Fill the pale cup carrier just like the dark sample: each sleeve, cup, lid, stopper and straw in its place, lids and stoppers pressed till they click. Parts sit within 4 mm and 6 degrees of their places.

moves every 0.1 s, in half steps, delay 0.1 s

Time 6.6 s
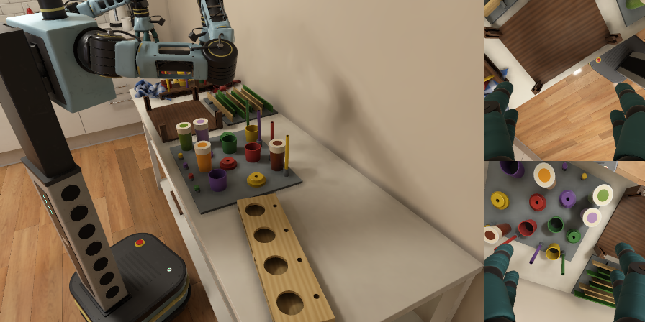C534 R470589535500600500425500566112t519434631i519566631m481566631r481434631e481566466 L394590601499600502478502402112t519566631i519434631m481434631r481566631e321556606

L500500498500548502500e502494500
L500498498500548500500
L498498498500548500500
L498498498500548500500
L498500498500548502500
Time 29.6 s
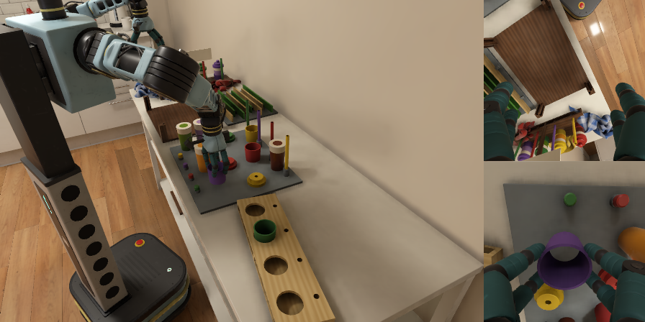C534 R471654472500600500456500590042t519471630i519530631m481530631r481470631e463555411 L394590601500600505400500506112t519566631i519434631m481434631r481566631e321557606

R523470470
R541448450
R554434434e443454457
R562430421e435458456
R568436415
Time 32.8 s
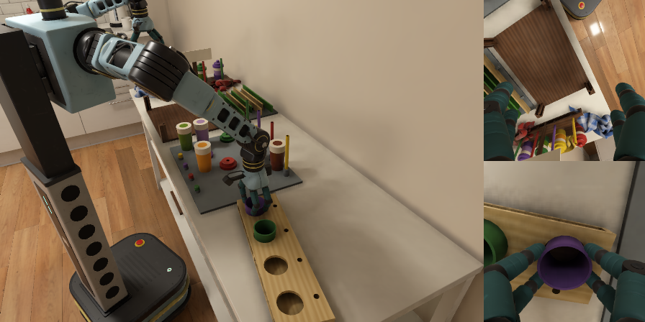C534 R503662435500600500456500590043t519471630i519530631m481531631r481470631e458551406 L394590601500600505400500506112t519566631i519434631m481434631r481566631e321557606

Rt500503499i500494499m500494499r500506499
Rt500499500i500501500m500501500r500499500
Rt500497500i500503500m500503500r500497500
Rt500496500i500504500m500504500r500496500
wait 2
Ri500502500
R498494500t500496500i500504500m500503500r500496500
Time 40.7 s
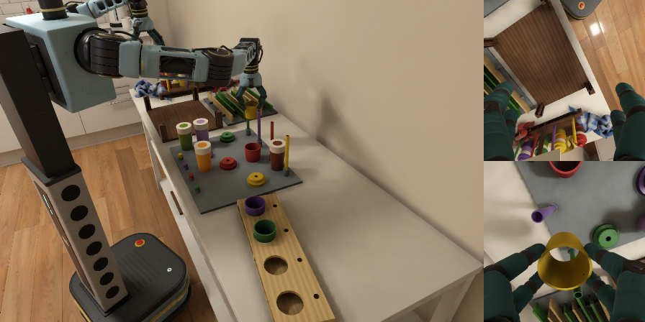C534 R501629551500600501400500498042t519472630i519530631m481530631r481471631e479569477 L394590601500600505400500506112t519566631i519434631m481434631r481566631e321557606

R503432447498510500500
R506456417498516502500
R509478387500520502500
R509494368500524502500
R510506360500526502500
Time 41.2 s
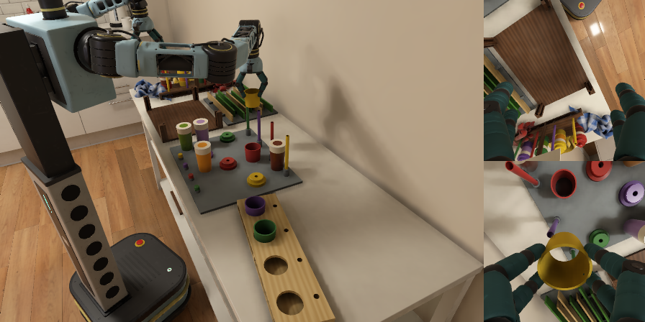C534 R503617537501600501400501508042t519472630i519530631m481530631r481471631e481566459 L394590601500600505400500506112t519566631i519434631m481434631r481566631e321557606

R508512359498528502500
R508518359498528502500
R508520360498528502500
R508520359498528502500
R510520358498528500500
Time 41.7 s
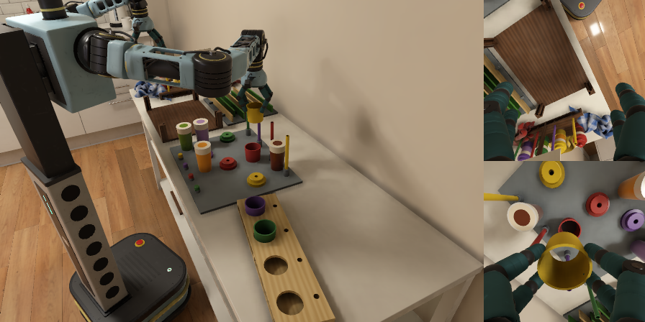C534 R505620508500600501404500527042t519472630i519530631m481530631r481471631e477563433 L394590601500600505400500506112t519566631i519434631m481434631r481566631e321557606

R510520358498528500500
R510520360498526500500
R508518360498526502500
R508518360498526502500
R508518360500528500500e437468432
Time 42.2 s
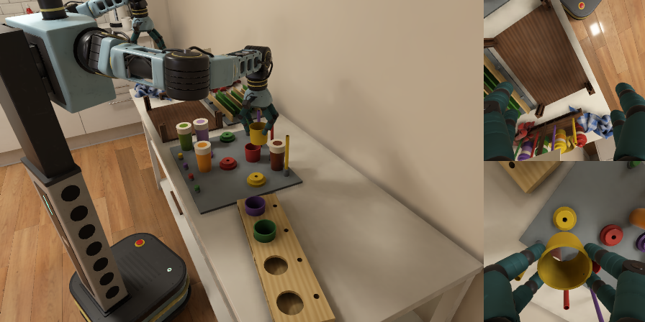C534 R507625478500600500411500546042t519472630i519530631m481530631r481471631e465555413 L394590600500600505400500506112t519566631i519434631m481434631r481566631e321557606

R508518360500528500500e436470440
R508518362500528500500
R508518360498526500500t499513497i501477493m501476493r501522493
R508518362498526500500
R508518360498528500500
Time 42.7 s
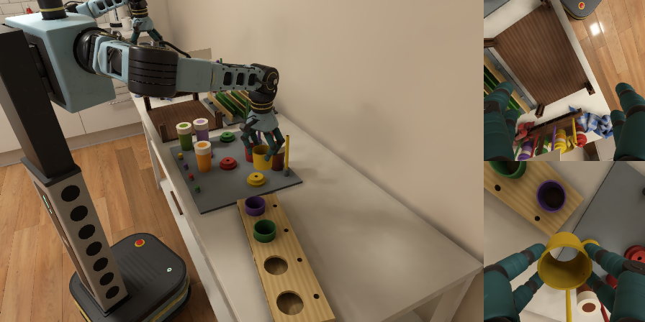C534 R509629452500600501421499561042t519472630i519529631m481530631r481470631e454550404 L394590600500600505400500506112t519566631i519434631m481434631r481566631e321557606

R508518360498528500500
R508518360498528500500
R508518362500526498500
R508518362500526498500
R508518362498526498500
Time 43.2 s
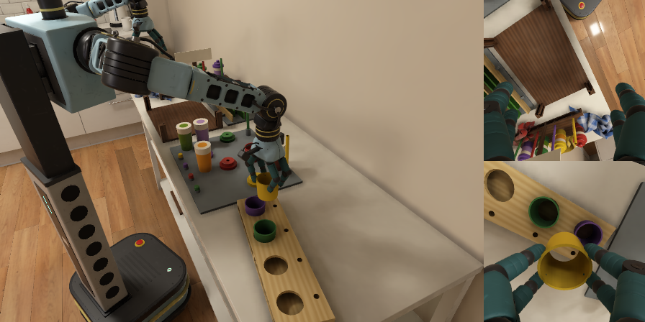C534 R512634419500600501436499576042t519472630i519529631m481530631r481471631e445546399 L394590600500600505400500506112t519566631i519434631m481434631r481566631e321557606

R510518362498528498500
R509520366498526500500
R508526377498524500500
R506542401498520500500
R505558425498514498500
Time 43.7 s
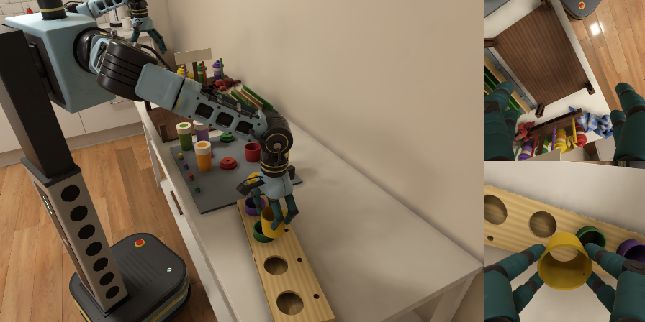C534 R514639392499600501451499587042t519472630i519529631m481530631r481471631e447550399 L394590600500600505400500506112t519566631i519434631m481434631r481566631e321557606

R501560454498510498500
R501550472
R499530488
hold
hold
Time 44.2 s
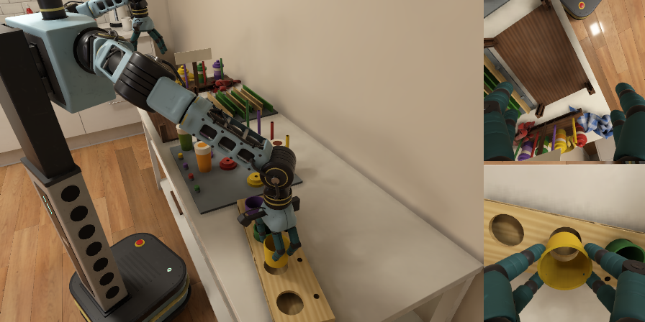C534 R515649383500600501456499590042t519472630i519529631m481530631r481471631e452555402 L394590600500600505400500506112t519566631i519434631m481434631r481566631e321557606

hold
hold
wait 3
R496500502
hold
hold
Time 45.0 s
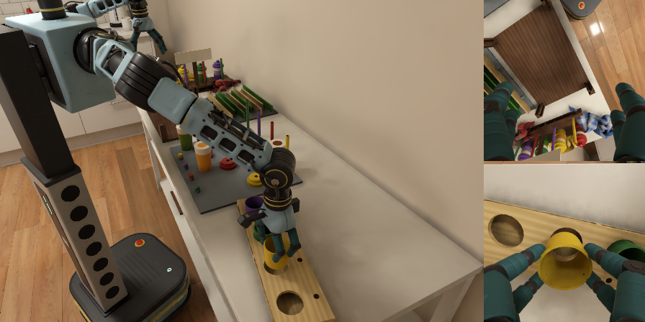C534 R515650383500600500456500590042t519472630i519529631m481530631r481471631e452555402 L394590600500600505400500506112t519566631i519434631m481434631r481566631e321557606

Rt500512498i501477493m501476493r501522494
hold
hold
R496514502
R496532504
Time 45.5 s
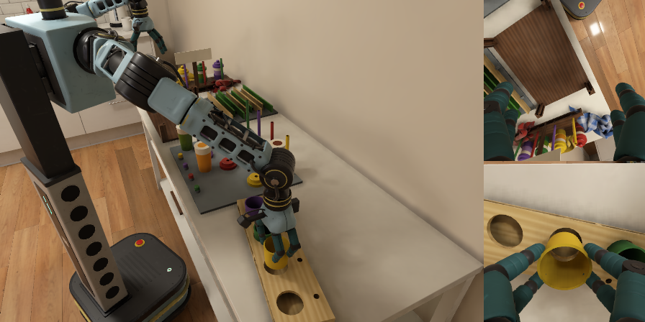C534 R515650383500600500456500590042t519471631i519529631m481530631r481470631e452555402 L394590600500600505400500506112t519566631i519434631m481434631r481566631e321557606

R496548504
R498552502
R498546500
R498534500
R498520500
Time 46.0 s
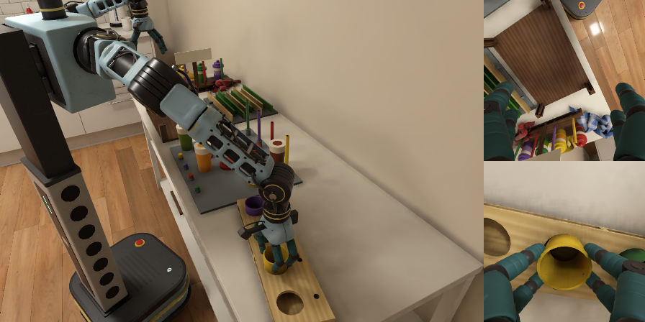C534 R515660384500600500456499590042t519471631i519529631m481530631r481470631e456559405 L394590600500600505400500506112t519566631i519434631m481434631r481566631e321557606

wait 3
Ri501478493m501477493r501523493
hold
Rt500507499i501489498m501488498r501512498
Rt500501500i500500501m500500501r500500501
Rt500498500i500502500m500502500r500498500
Rt500496500i500504500m500504500r500496500
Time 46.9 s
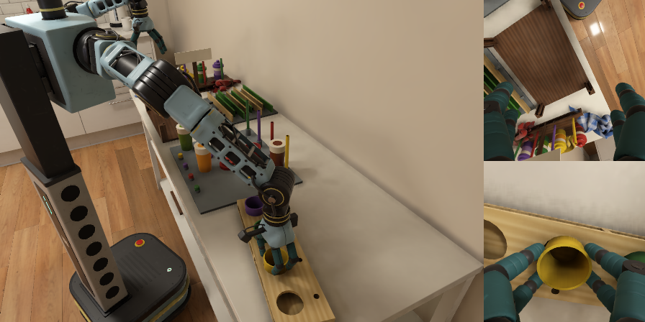C534 R515662384500600500456500590045t519470631i519531631m481532631r481468631e458560406 L394590601500600505400500506112t519566631i519434631m481434631r481566631e321557606

Rt500496500i500504500m500504500
Ri500503500m500503500r500497500
Rt500498500
hold
R496486500t500496500i500504500m500503500r500497500
R496466500
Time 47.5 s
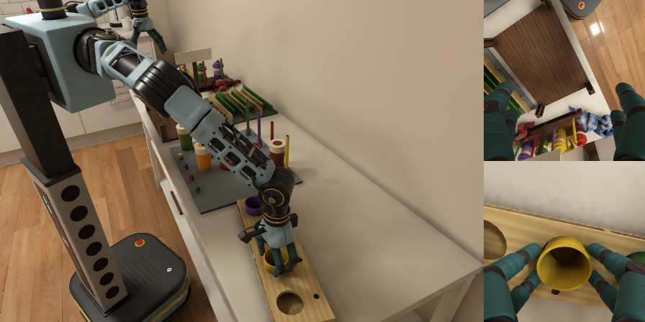C534 R515662384500600500456500590054t519465631i519535631m481536631r481465631e458560406 L394590601500600505400500506112t519566631i519434631m481434631r481566631e321557606

R495444507
R494426517
R488426539
R481440568
R472458597e460466478
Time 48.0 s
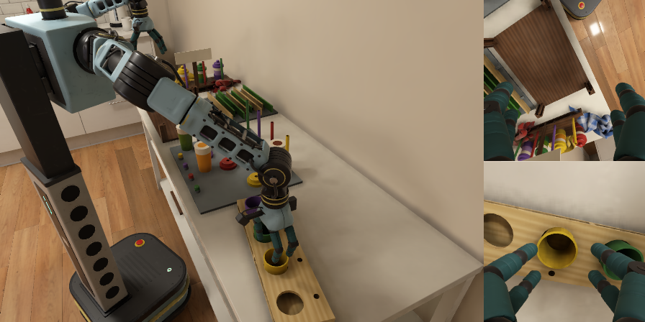C534 R513649390500600500456500590060t519462631i519538631m481538631r481463631e449552400 L394590600500600505400500506112t519566631i519434631m481434631r481566631e321557606

R464474618e466466485
R459482629e479472492
R453484633e488474497
R449486634e492480499
R447486632
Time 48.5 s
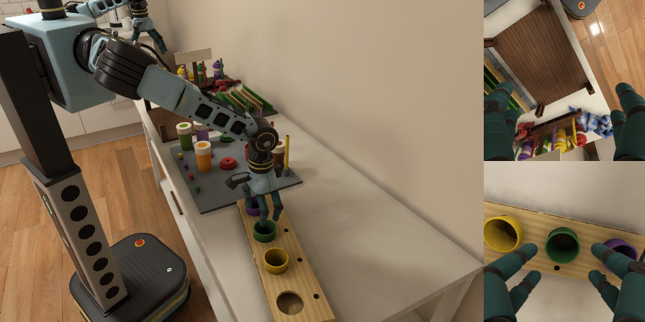C534 R506645413501600499456501590060t519462631i519538631m481538631r481463631e445547398 L394590601500600505400500506112t519566631i519434631m481434631r481566631e321557606

R443486630
R441486631
R438488629
R436488627
R432488625
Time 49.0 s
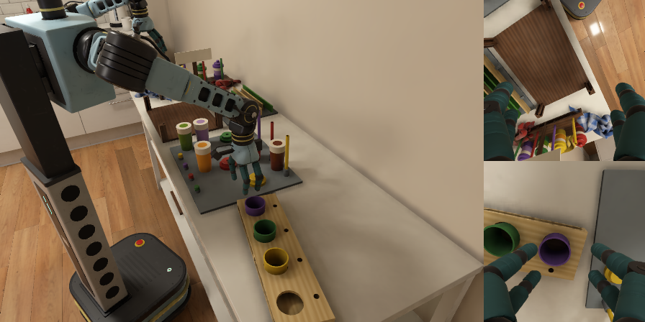C534 R494642443501600499456501590060t519462631i519538631m481538631r481463631e447544400 L394590601500600505400500506112t519566631i519434631m481434631r481566631e321557606

R430486624e532524515
R428486622
R428486620
R425488616
R421488614
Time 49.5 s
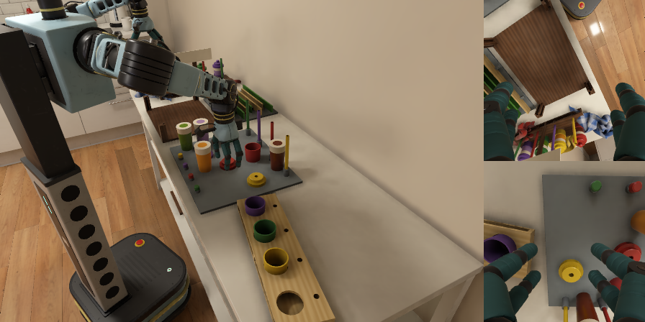C534 R479640468500600499456501590060t519462631i519538631m481538631r481463631e456550405 L394590601500600505400500506112t519566631i519434631m481434631r481566631e321557606

R419488615
R417490613
R420494606
R423500596
R435508577
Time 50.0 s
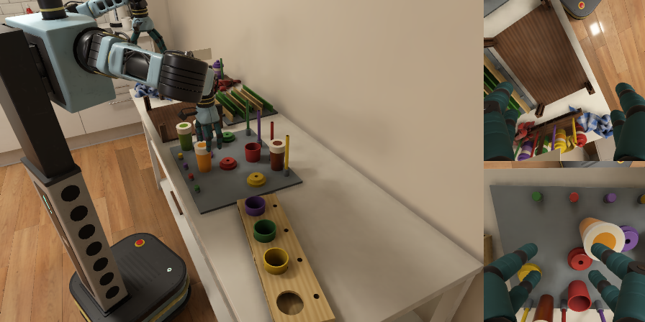C534 R465638490500600499456501590060t519462631i519538631m481538631r481463631e467558416 L394590601500600505400500506112t519566631i519434631m481434631r481566631e321557606

R453518555
R471520533
hold
hold
hold
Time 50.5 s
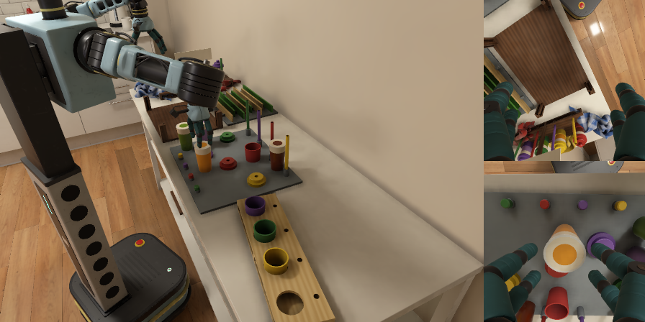C534 R457641499500600500456500590060t519462631i519538631m481538631r481463631e474566427 L394590601500600505400500506112t519566631i519434631m481434631r481566631e321557606

R498500498
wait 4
R500500496
hold
hold
hold
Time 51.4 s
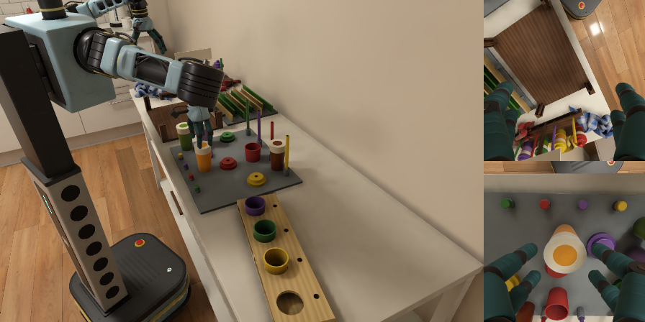C534 R457641499500600500456500590060t519462631i519538631m481538631r481463631e474566427 L394590601500600505400500506112t519566631i519434631m481434631r481566631e321557606

R498520500
R498540502t499505500i500495500m500495500r500505500
R498550502
R498546500t500505500i500495500m500495500r500505500
R498530498t500505500i500495500m500495500r500505500
R498516498t500505500i500495500m500495500r500505500
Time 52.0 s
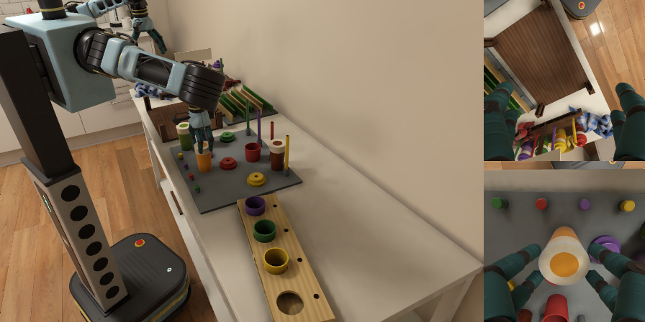C534 R457649499500600500456500590050t519467631i519533631m481533631r481467631e474569429 L394590601500600505400500506112t519566631i519434631m481434631r481566631e321557606

Rt500505500i500495500m500495500r500505500
Rt500500501i500495500m500499500r500505500
Rt500502500i500496499m500495499r500505499
R498496498t500509498i500486497m500486497r500514497
R498484498t500516495i500478493m500476493r500523493
R498470498t500517495i500475492m500474492r500526491
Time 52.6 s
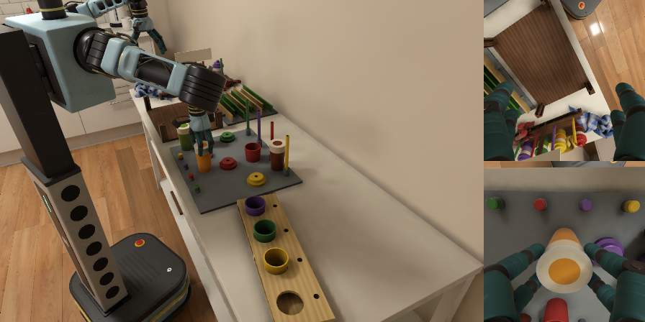C534 R457650499500600500456500590042t519471631i519529631m481529631r481471631e474569429 L394590601500600505400500506112t519566631i519434631m481434631r481566631e321557606

R498460500
R498456500t500515496r500524492
R498466500
hold
hold
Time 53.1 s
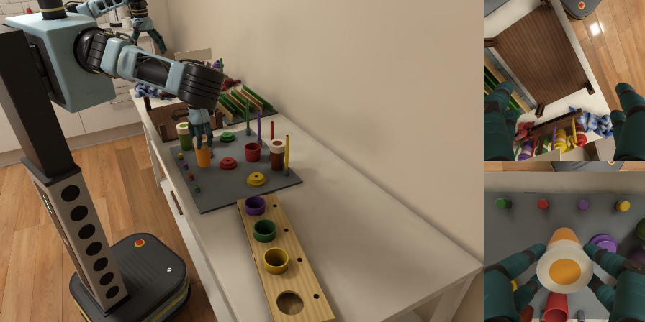C534 R457643499500600500456500590040t519473630i519529631m481529631r481472631e474567428 L394590601500600505400500506112t519566631i519434631m481434631r481566631e321557606

hold
hold
R515492484
R535484468
R561474446
R577466428
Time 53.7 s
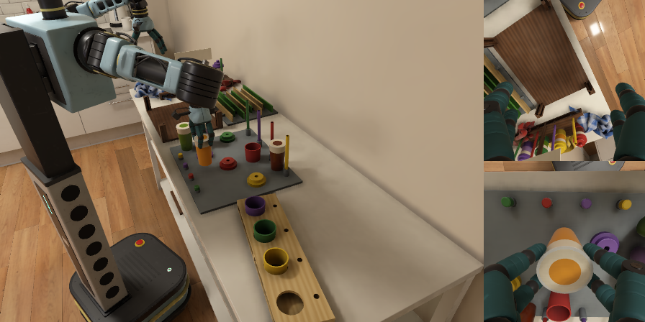C534 R460642496500600500456500590040t519473630i519529631m481529631r481472631e472563422 L394590601500600505400500506112t519566631i519434631m481434631r481566631e321557606

R588460415
R591458406e441448428
R589458403e437456436
R586458399
R582460395
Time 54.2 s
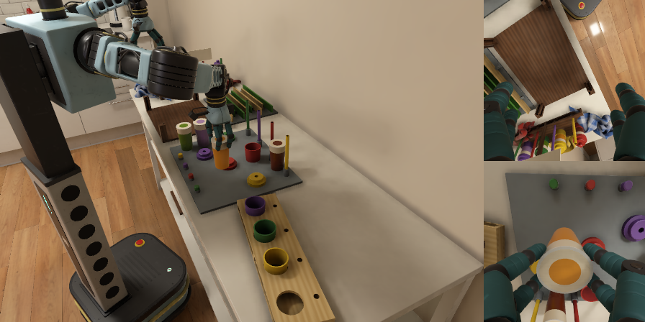C534 R479634478500600500456499590040t519473630i519529631m481529631r481472631e459552407 L394590601500600505400500506112t519566631i519434631m481434631r481566631e321557606

R578462392
R575468388
R571478382
R566488379e460486478
R562494375e466494481
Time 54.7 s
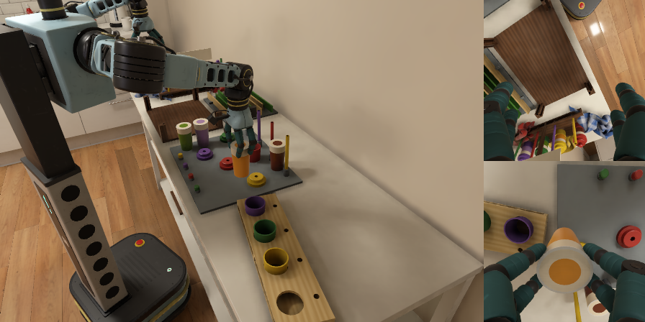C534 R496628455499600501456499590040t519473630i519529631m481529631r481472631e448546400 L394590601500600505400500506112t519566631i519434631m481434631r481566631e321557606

R556496374e470496485
R551496370e477496488
R545496369e479498490
R541496367
R533498364
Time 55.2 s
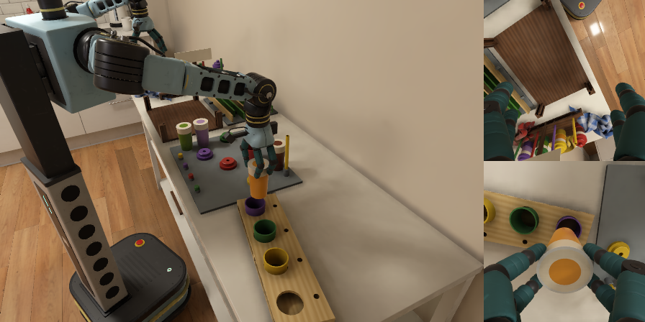C534 R508627428499600501456499590040t519473630i519529631m481529631r481472631e442546397 L394590600500600505400500506112t519566631i519434631m481434631r481566631e321557606

R528496362
R522496361
R519498363
R513506372
R509512387
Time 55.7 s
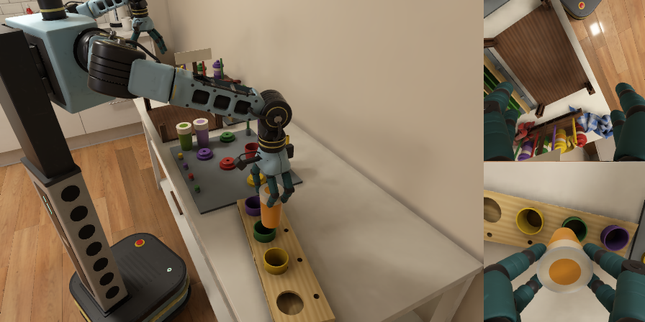C534 R514628399500600501456499590040t519473630i519529631m481529631r481472631e442547397 L394590600500600505400500506112t519566631i519434631m481434631r481566631e321557606

R504520415
R502524443
R499520470
hold
hold
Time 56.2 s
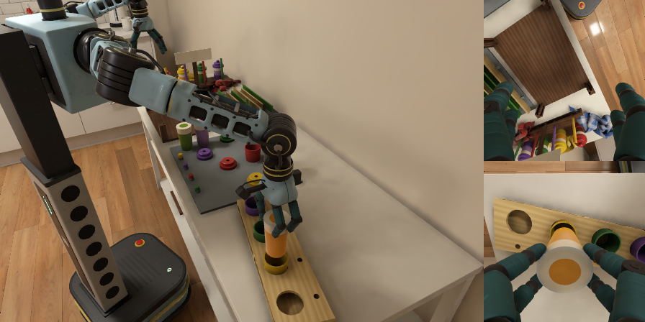C534 R515632384500600501456499590040t519473630i519529631m481529631r481472631e444550398 L394590600500600505400500506112t519566631i519434631m481434631r481566631e321557606

hold
hold
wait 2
R496496502
hold
hold
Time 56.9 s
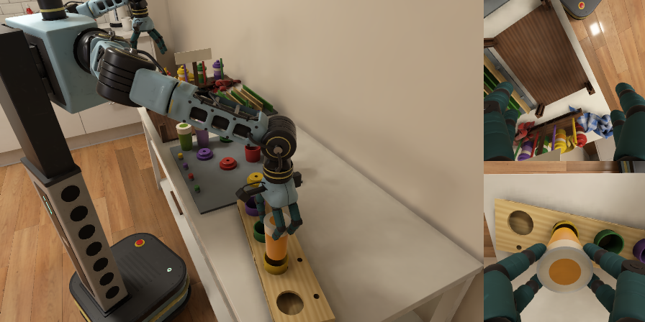C534 R515632384500600500456500590040t519473630i519529631m481529631r481472631e444550398 L394590600500600505400500506112t519566631i519434631m481434631r481566631e321557606

hold
R496514500
R496532502
R496550502i501476492m501475492r501524492
R498558502i501476492m501475492r501524492
R498560500i501475492m501475492r501524492
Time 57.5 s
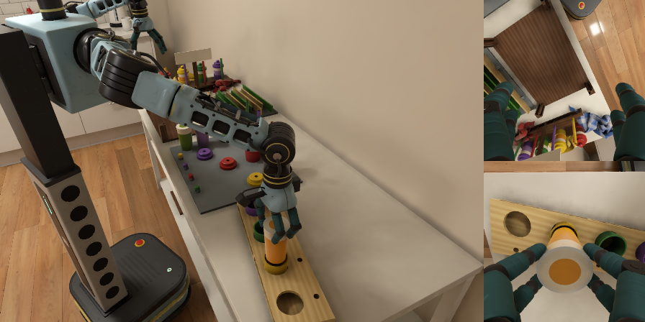C534 R515639384500600500456500590040t519473630i519529631m481529631r481472631e447553399 L394590600500600505400500506112t519566631i519434631m481434631r481566631e321557606

R498558500i501475492m501475492r501524492
R496548498i501476492m501475492r501524492
R496536500i501476492m501475492r501524492
R496520500i501476492m501475492r501524492
Ri501475492m501475492r501524492
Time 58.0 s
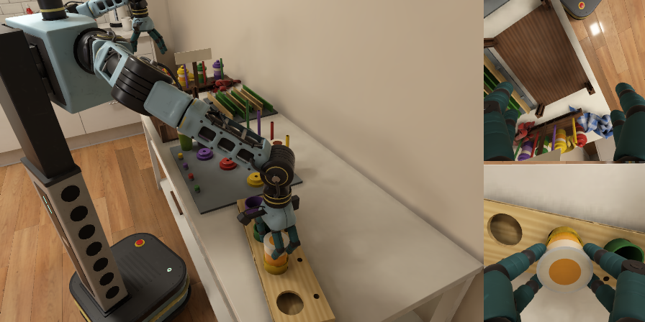C534 R515649384500600500456500590040t519473630i519529631m481529631r481472631e450556400 L394590600500600505400500506112t519566631i519434631m481434631r481566631e321557606

Ri501475492m501475492r501524492
Ri502476492m502475492r502524492
Rt499514496i502476492m502475492r502524492
Ri502476492m502475491r502524492
R498498500t500507498i501487497m501487497r501512497
Rt501500500i500501500m500500501r500501500
Rt500498500i500502500m500502500r500498500
Rt500496500i500504500m500504500r500496500
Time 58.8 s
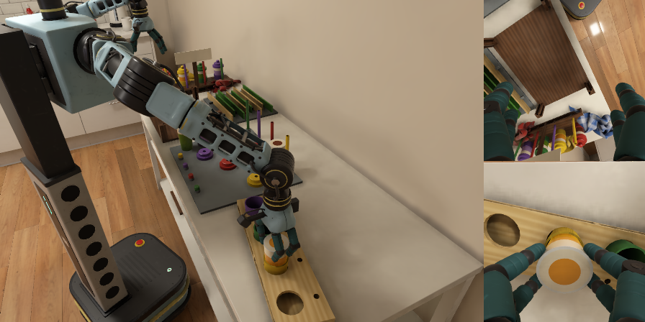C534 R515651384500600500456500590043t519471630i519531631m481531631r481470631e451557401 L394590601500600505400500506112t519566631i519434631m481434631r481566631e321557606

Rt500494500i500505500m500505499r500494500
Rt500494501i500505500m500505500r500494500
Ri500503500m500502500r500497500
Rt499499500
R496486498t499498500i500503500m500502500r500498500
